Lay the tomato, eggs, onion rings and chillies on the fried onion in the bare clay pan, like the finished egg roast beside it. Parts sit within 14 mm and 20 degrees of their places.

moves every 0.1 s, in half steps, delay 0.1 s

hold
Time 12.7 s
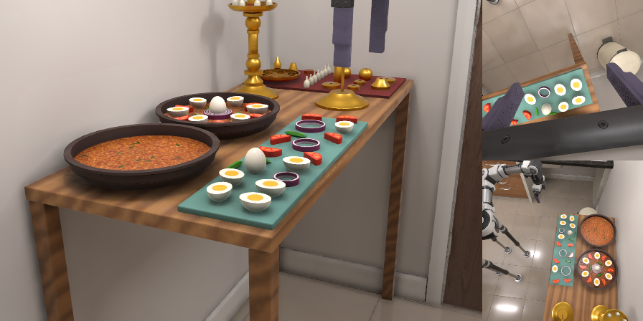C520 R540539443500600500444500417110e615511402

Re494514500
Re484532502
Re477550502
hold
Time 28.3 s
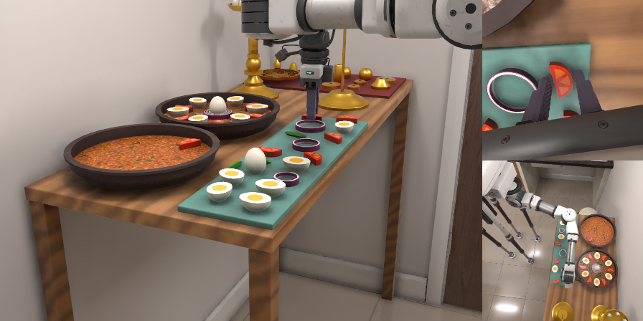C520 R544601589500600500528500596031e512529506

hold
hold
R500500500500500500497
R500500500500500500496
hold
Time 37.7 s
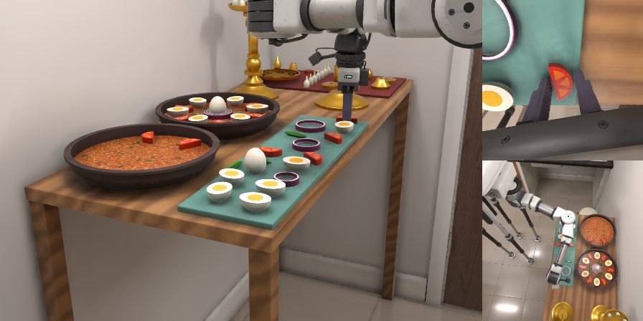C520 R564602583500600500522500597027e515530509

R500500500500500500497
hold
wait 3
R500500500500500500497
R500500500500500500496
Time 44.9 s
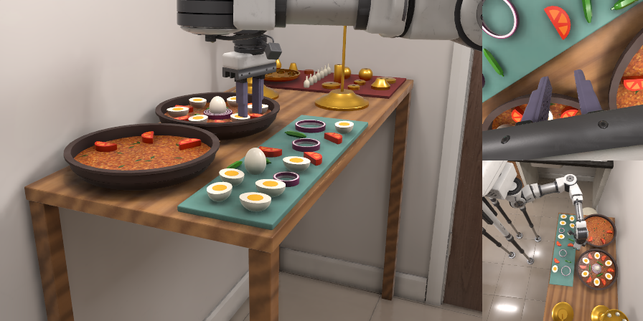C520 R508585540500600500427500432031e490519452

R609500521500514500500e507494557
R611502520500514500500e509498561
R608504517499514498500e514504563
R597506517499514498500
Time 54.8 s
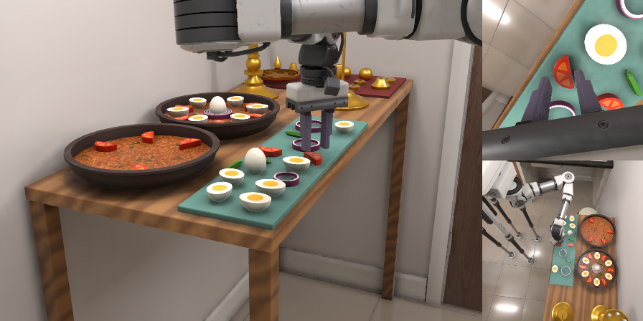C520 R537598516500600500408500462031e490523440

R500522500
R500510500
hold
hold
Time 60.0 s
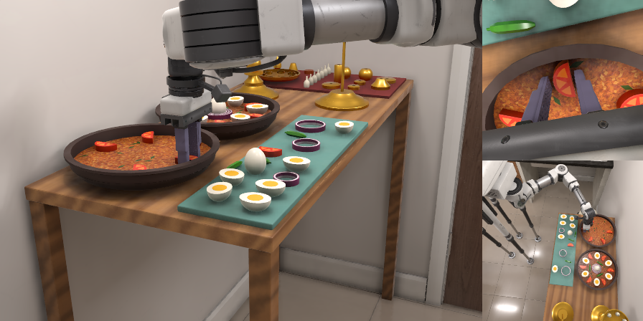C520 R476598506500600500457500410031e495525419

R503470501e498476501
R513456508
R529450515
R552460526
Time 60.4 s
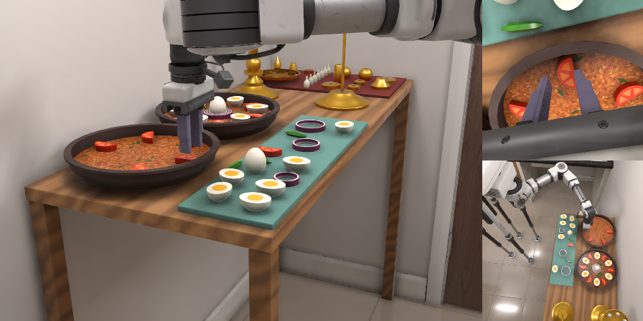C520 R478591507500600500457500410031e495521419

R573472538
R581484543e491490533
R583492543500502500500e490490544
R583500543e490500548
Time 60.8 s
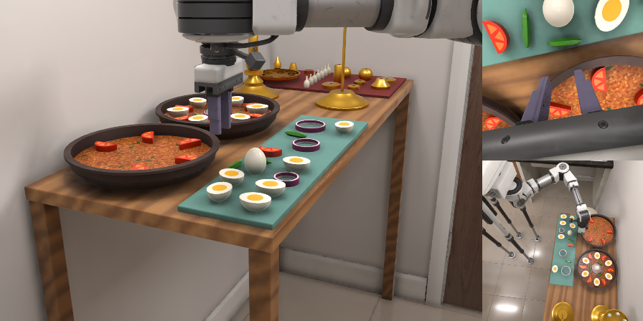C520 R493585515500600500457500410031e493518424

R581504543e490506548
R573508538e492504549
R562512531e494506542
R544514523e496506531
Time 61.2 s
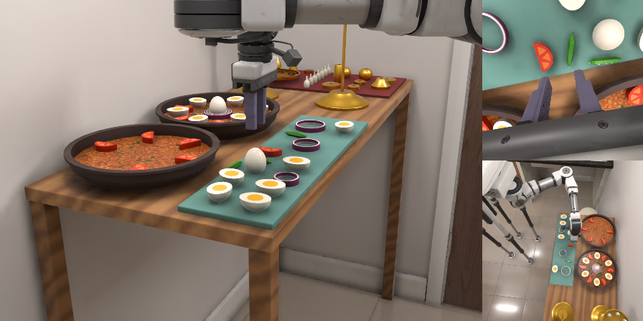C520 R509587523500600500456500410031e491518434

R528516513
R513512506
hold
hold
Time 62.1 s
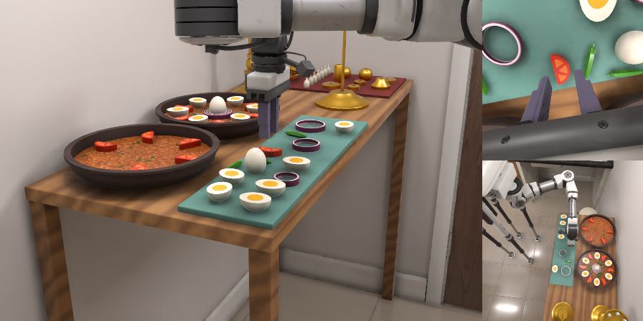C520 R514594526500600500456500410031e490522440

R500536500
R500524500
hold
hold
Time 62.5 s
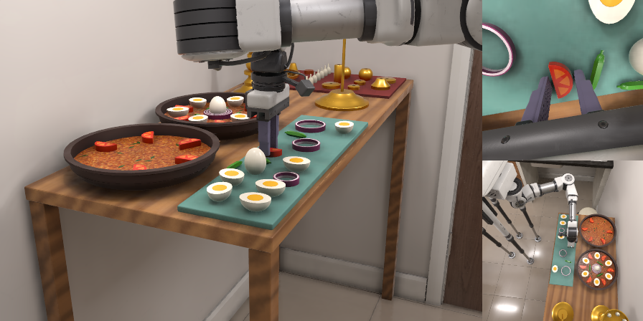C520 R515602526500600500457500410031e490527441

hold
R500500500500500500497
R500500500500500500496
Re500494500
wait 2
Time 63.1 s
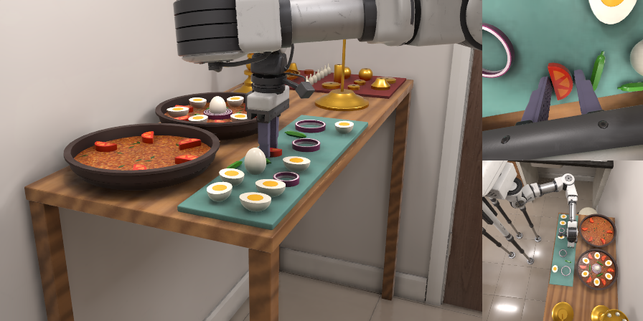C520 R514602526500600500457500410031e490527441

R500502500500500500497
hold
hold
hold
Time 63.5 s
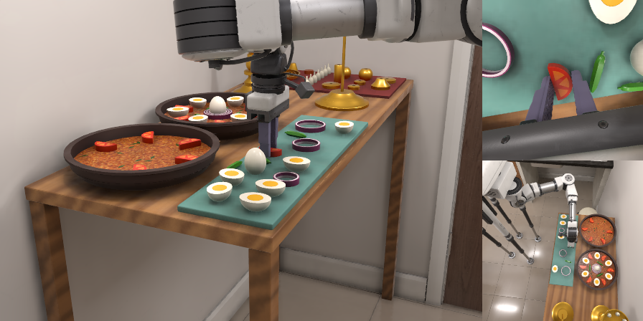C520 R514602526500600500457500410024e490526441

R500500500500500500497
R500500500500500500496
hold
hold
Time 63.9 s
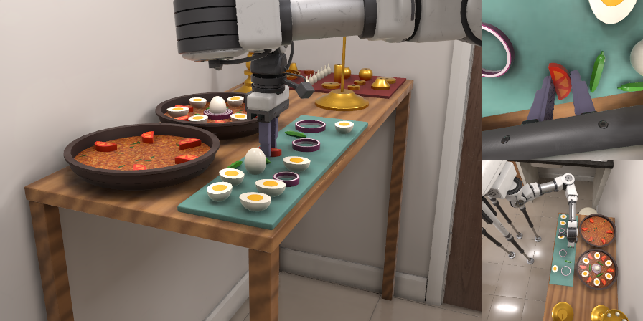C520 R514602526500600500457500410022e490526441

R500488500
R496474499500498500500
R483456495500488500500
R469446490500478500500
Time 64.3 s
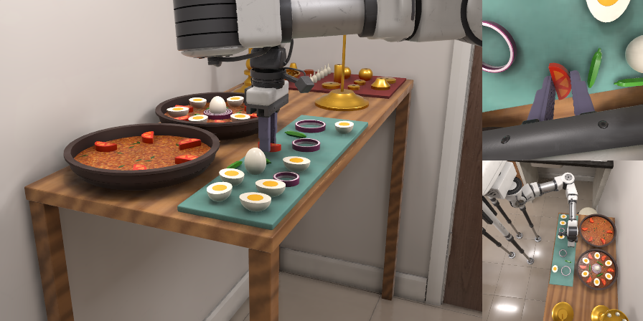C520 R514598526500600500458500409021e490525440

R440452481500472500500e503474465
R413468476500468500500
R396484471500468500500
R394494470500470500500e506494464
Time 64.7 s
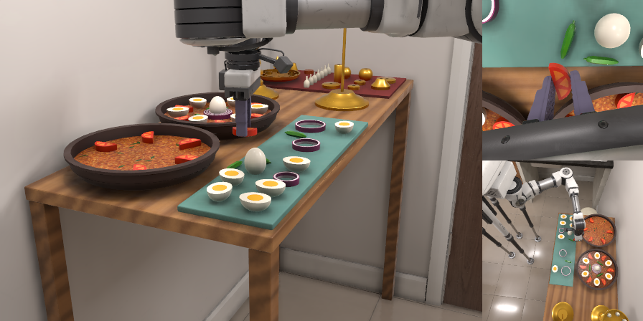C520 R499590522500600500479500402021e491520434

R393500468500470500500e505496473
R395500467500468500500e504498482
R395500467500468500500e502502489
R394500470500468500500e502502493
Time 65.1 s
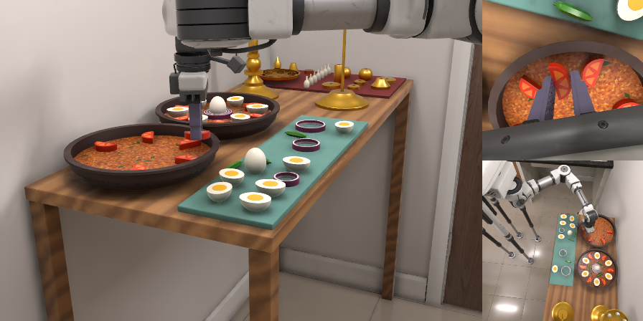C520 R476589515500600500502500400021e492520427

R394500470501468502500e500500500
R396500469501470502500
R396500469500470500500
R396504471500468500500
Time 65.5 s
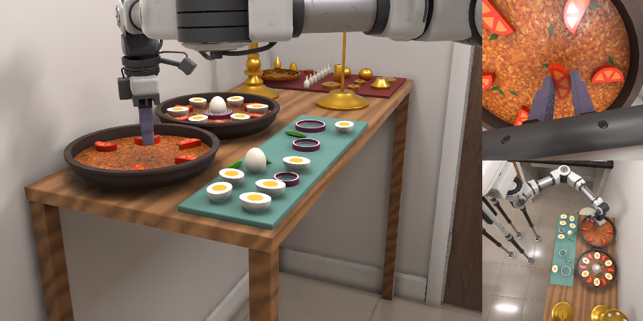C520 R453589508500600500525500403021e492521427

R408508475499468503500
R422510479499470503500e497504527
R446514485501470502500e494506525
R467518491500470500500e498508518
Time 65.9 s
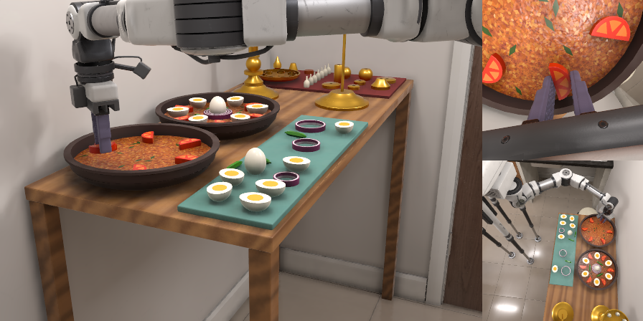C520 R434591503500600500547500412021e491523433

R486514496500482500500
hold
R500500500
hold
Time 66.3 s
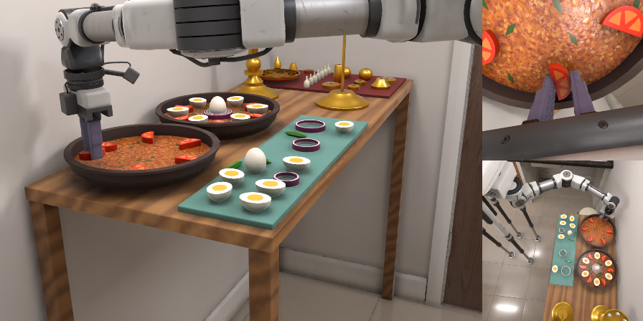C520 R432593502501600500557500418021e491524435

R498502501
R499516503
R499528504
R499524503
R499514503500500500508
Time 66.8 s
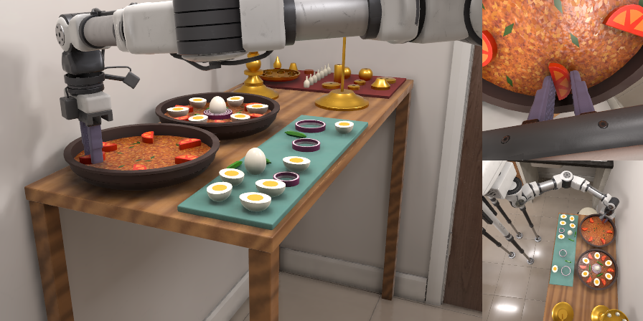C520 R431596502500600500556500417021e491526436

hold
hold
R500500500
R500498500
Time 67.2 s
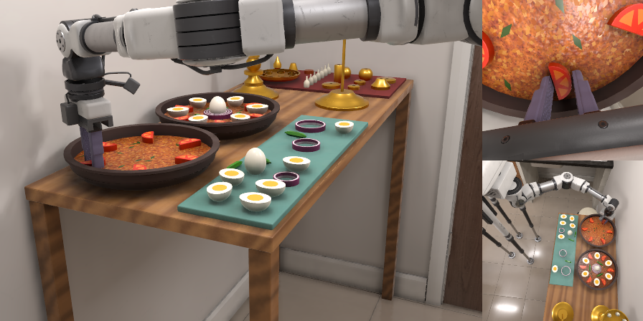C520 R431598503500600500556500417029e491527436

R500484500500498500500
R504466499500496500500
R514452493500490500500
R530448483500484500519e505466460
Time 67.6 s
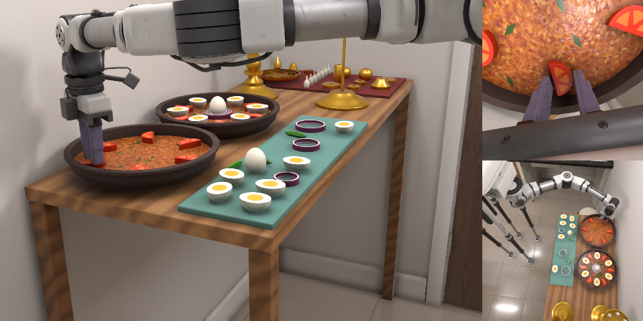C520 R431595503500600500558500418029e491525436

R553458471500482500500
R575474461500482500500
R584490455500480500500e525482415
R586496455500480500500
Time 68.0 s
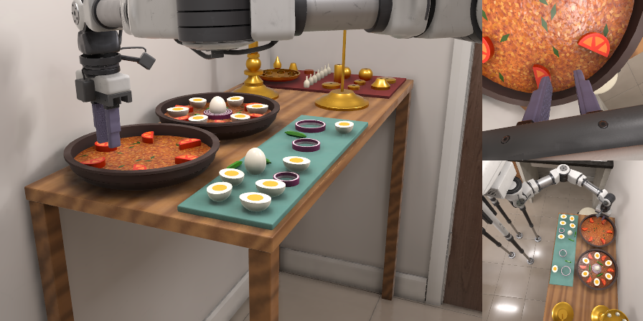C520 R445586496500600500569501427043e495519418

R588500456499480498500
R588498456499480498500
R588502454499480498500e534490433
R588502454500480500500e537486436
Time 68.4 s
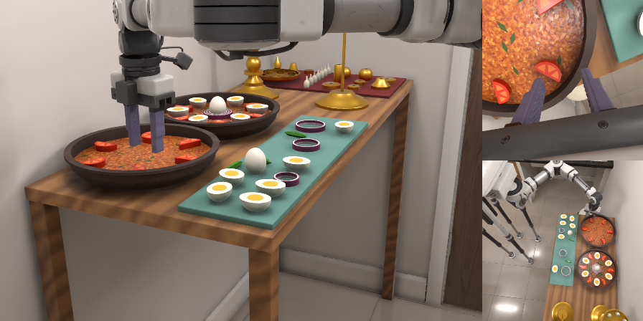C520 R461585488500600500578500437048e500518406

R588502454500480500500e539492437
R588506456499480498500e539498444
R578508462499480498500e536496451
R565512467499480498500
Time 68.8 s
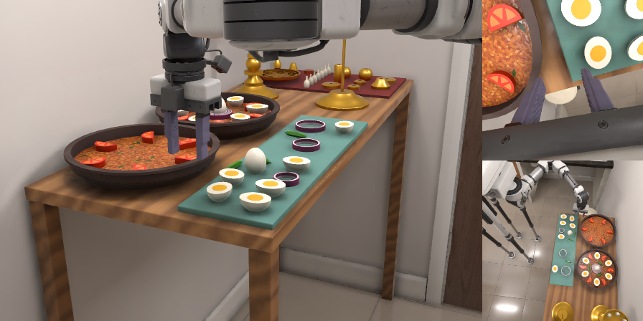C520 R480586478499600500586501449048e508515393

R546514475500480500500
R531518485500482500500
R513512493
R503504497499496498500
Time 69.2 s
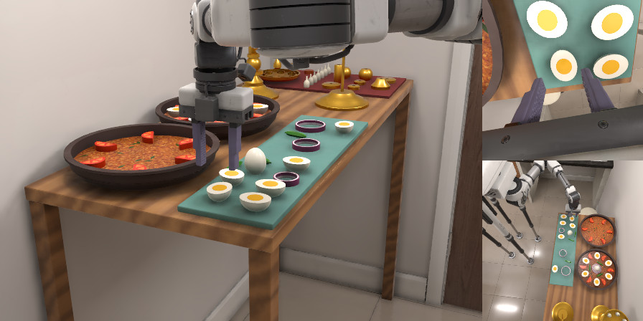C520 R491589473499600500593501462048e514516386

R500500500
hold
R498504501
R499518503
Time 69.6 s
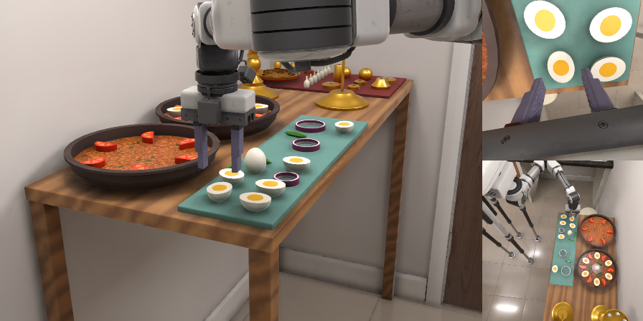C520 R492589472500600500593500464048e514517386

R497532503
R497540503500502500500
R498540501e496518501
R500530500e497510503
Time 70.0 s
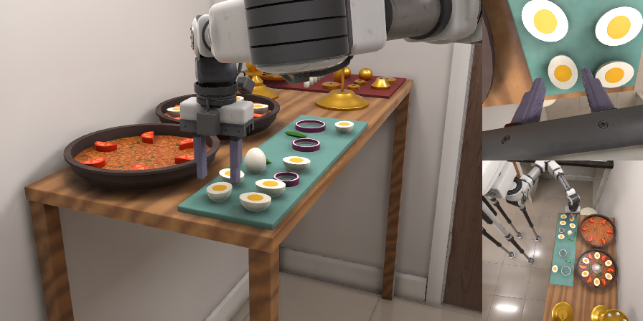C520 R491596473500600500593500463048e513521387

R500518500
R500508500
hold
hold
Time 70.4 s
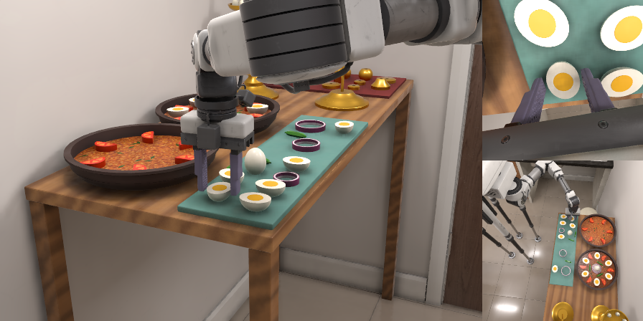C520 R491600473500600500593500463048e513522387

R500500500500500500497
R500500500500500500496
hold
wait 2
R500500500500500500497
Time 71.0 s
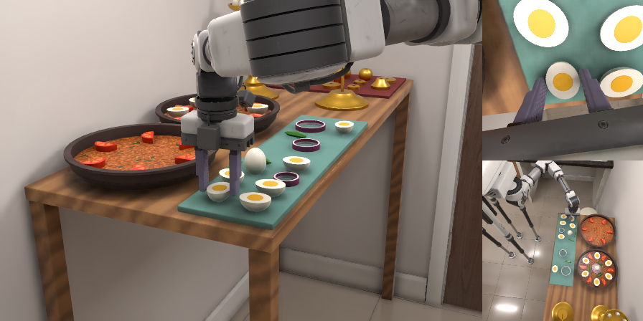C520 R491600473500600500593500463044e513522387

hold
R500500500500500500497
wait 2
R500498500
R499488503
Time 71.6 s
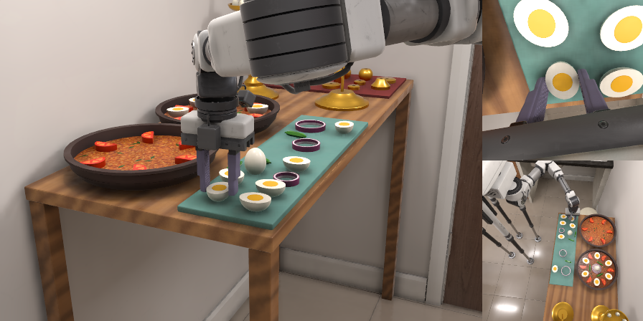C520 R491600473500600500593500463040e513522387

R497476503
R489462506
R478450510500502500500
R452452521e482476521
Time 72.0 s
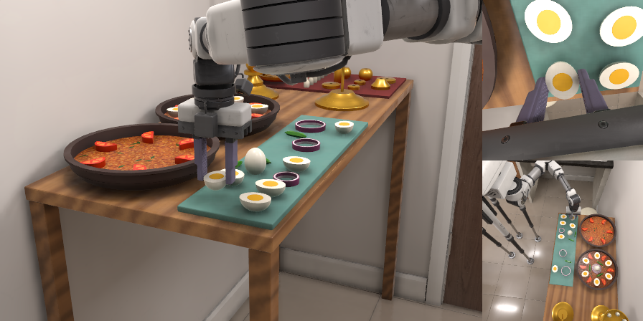C520 R489593474500600500593500463040e512520388

R431462533500502500500e469480543
R419478540500504500500e462492554
R413492542e462502556
R411498542502502499500e463508558
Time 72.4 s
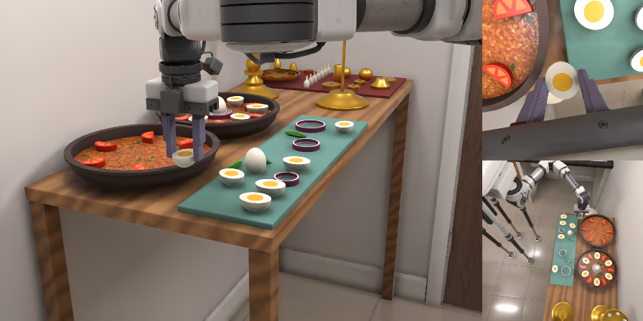C520 R472587482500600500592500461040e504516399

R411500542500502500500e463510564
R410502540501504502500e468506565
R414506539e470510566
R424506536500502500500e475508562
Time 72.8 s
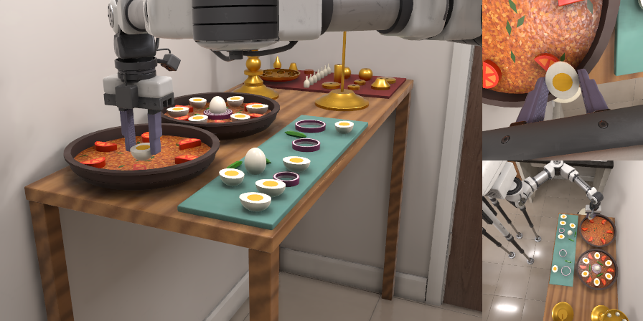C520 R455587489500600500591500459040e499518409

R437510531500504500500
R456518520
R474520511501502502500
R489514504
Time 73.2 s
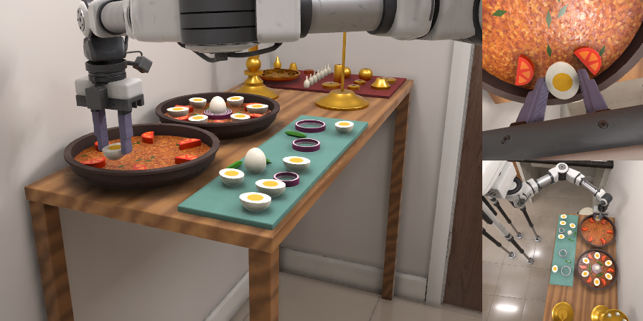C520 R443589495501600500590499457040e494520421

hold
hold
hold
R498516501
R498530501
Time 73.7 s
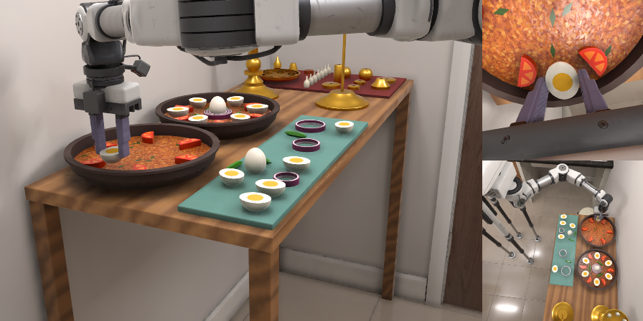C520 R442590495500600500590500457040e494521422

R500528500
R500514500500500500508
R500504500
hold
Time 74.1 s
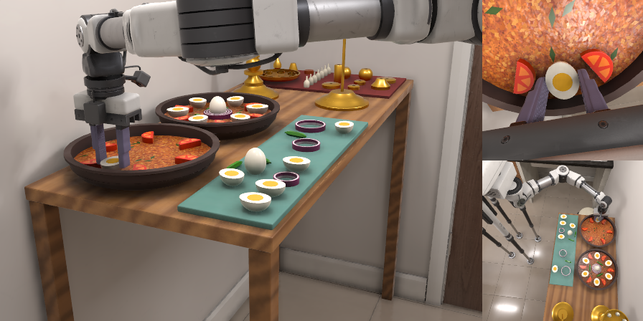C520 R442595495500600500590500457040e494524423

hold
hold
hold
R500498500
R502484499
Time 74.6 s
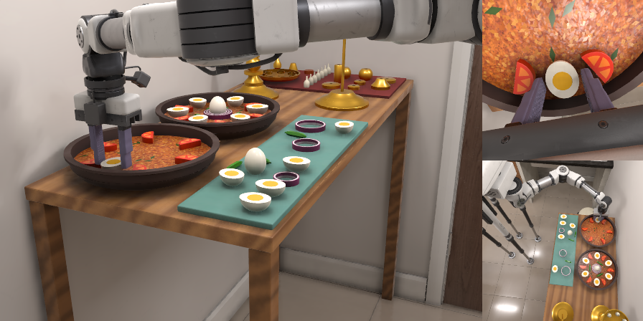C520 R442595496500600500590500457048e494524423

R506466498500504500500
R519454489500516500500
R539454478500530500500e512468462
R562470465500544500500e523470439
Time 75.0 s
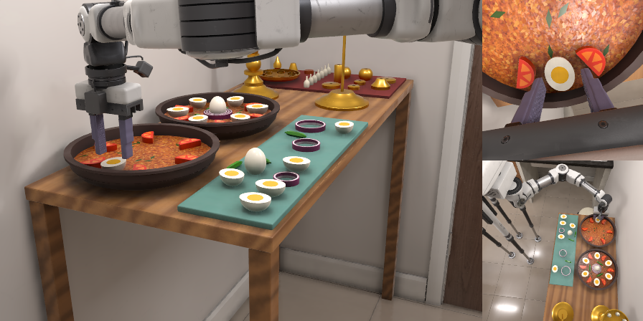C520 R445588494500600500586500450048e495520418

R580488457500552500500e531484425
R591498451499556498500e535492424
R593498450499558498500
R593502450499558498500
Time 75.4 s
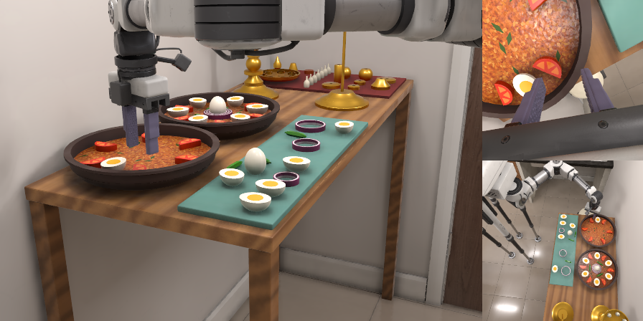C520 R460585486500600500565501424048e500517406

R591502451499558498500e542498434
R591502451499558498500e546492437
R593502450500558500500e551492440
R593504450500558500500e554496438
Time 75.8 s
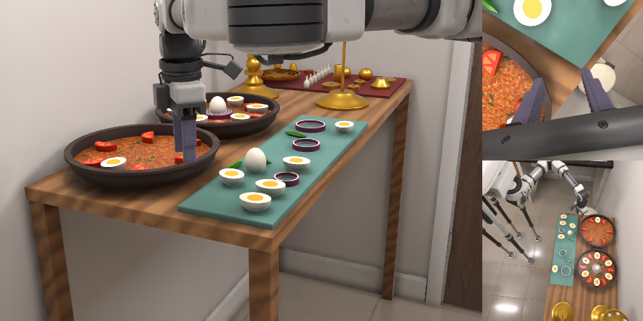C520 R480585476500600500527500404048e510516391

R589502452497558499500e552494448
R580506457497558499500e548496455
R568512463499556498500e545502461
R548514474499546498500e532502472
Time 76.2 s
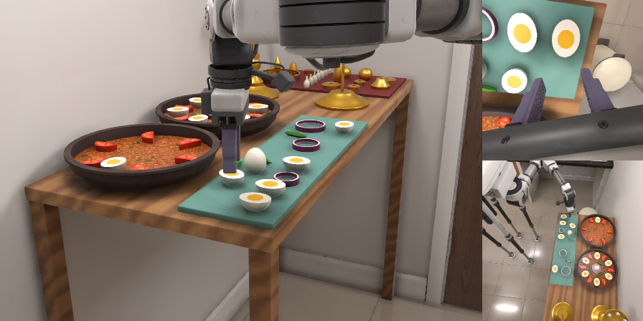C520 R499586466499600500484500401048e521515379

R530518483499534498500e519504487
R514512493499520498500
hold
R500500500500500500500
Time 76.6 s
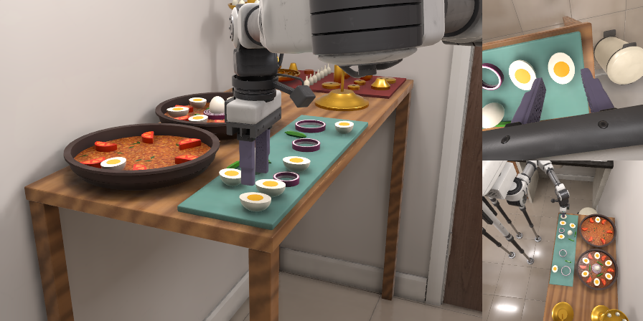C520 R506589462500600500458500409048e526516375

hold
R498504501
R499518503500502500500
R499532504500506500500
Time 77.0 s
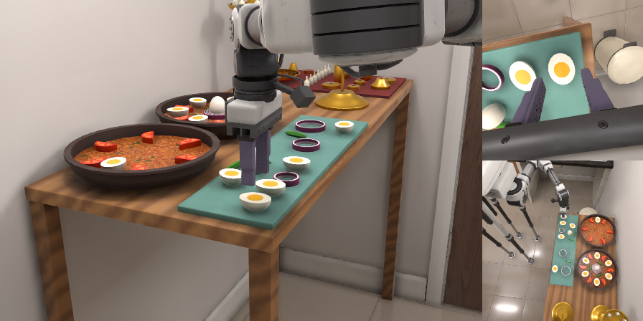C520 R506589462500600500458500409048e526516375

R499540503
R498540501
R500530500
R500518500
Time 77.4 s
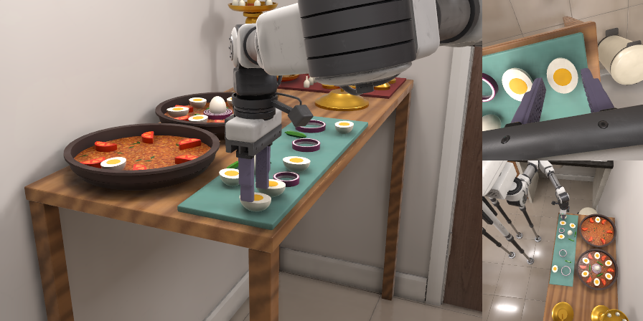C520 R506597462500600500456500410048e525520376

R500508500
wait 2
R500500500500500500497
R500500500500500500496
hold
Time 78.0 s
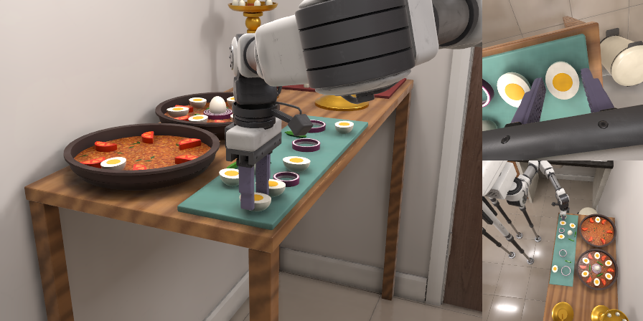C520 R506599462500600500456500410048e525522376

hold
R500500500500500500497
hold
R500500500500500500497
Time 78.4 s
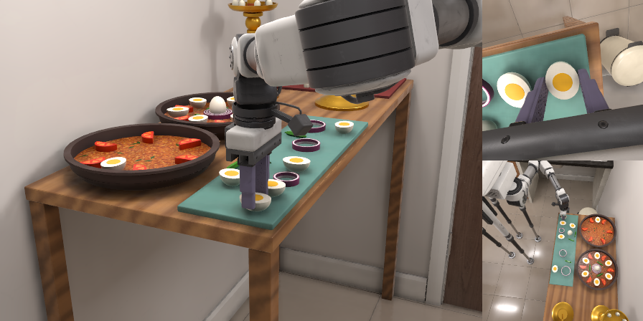C520 R506600462500600500456500410041e525522376

hold
R500498500
R498488501
R495476504
R485462512500496500500
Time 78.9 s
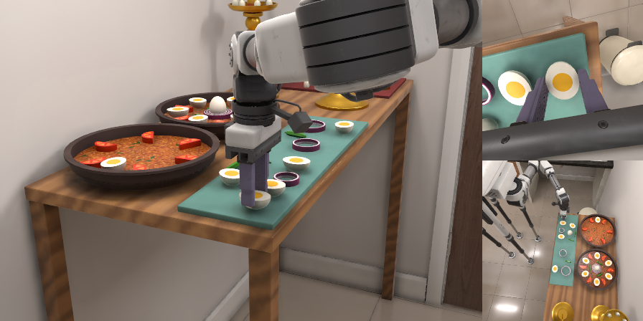C520 R506598462500600500456500410040e525521376

R471454521500490500500e478476521
R449456535500486500500e461476535
R429464551500486500500e447486548
R417478559500486500500e440498564
